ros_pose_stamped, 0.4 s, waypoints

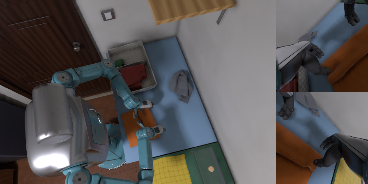R 456 -107 877, -11 1 -99, 99 0 -11, 50, tips 15 14 124, 21 79 125, 4 79 125. L 444 69 877, -10 0 -99, -99 -1 10, 50, tips 15 -14 124, 21 -79 125, 4 -79 125. Base. Camera 367 -256 2044, 5 37 -93, 95 -32 -7
right_pose: {position: {x: 0.4555, y: -0.1071, z: 0.8774}, orientation: {x: -0.705, y: -0.707, z: 0.035, w: 0.040}}
right_gripper: {position: 0.0498}
right_thumb: {thumb_x: 0.0154, thumb_y: 0.0144, thumb_z: 0.1245}
right_index: {index_x: 0.0213, index_y: 0.0792, index_z: 0.1253}
right_middle: {middle_x: 0.0041, middle_y: 0.0794, middle_z: 0.1253}
left_pose: {position: {x: 0.4444, y: 0.0688, z: 0.8770}, orientation: {x: 0.709, y: -0.704, z: -0.037, w: 0.036}}
left_gripper: {position: 0.0500}
left_thumb: {thumb_x: 0.0150, thumb_y: -0.0142, thumb_z: 0.1243}
left_index: {index_x: 0.0208, index_y: -0.0793, index_z: 0.1255}
left_middle: {middle_x: 0.0042, middle_y: -0.0791, middle_z: 0.1253}
base: {forward: 0.0000, left: 0.0000, turn_left: 0.000}

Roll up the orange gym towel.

right_pose: {position: {x: 0.4611, y: -0.1073, z: 0.8545}, orientation: {x: -0.706, y: -0.707, z: 0.030, w: 0.030}}
right_gripper: {position: 0.0390}
right_thumb: {thumb_x: 0.0154, thumb_y: 0.0217, thumb_z: 0.1240}
right_index: {index_x: 0.0212, index_y: 0.0742, index_z: 0.1253}
right_middle: {middle_x: 0.0041, middle_y: 0.0753, middle_z: 0.1253}
left_pose: {position: {x: 0.4532, y: 0.0688, z: 0.8533}, orientation: {x: 0.706, y: -0.707, z: -0.034, w: 0.033}}
left_gripper: {position: 0.0392}
left_thumb: {thumb_x: 0.0155, thumb_y: -0.0203, thumb_z: 0.1238}
left_index: {index_x: 0.0208, index_y: -0.0732, index_z: 0.1254}
left_middle: {middle_x: 0.0043, middle_y: -0.0750, middle_z: 0.1248}
base: {forward: 0.0002, left: 0.0000, turn_left: 0.000}
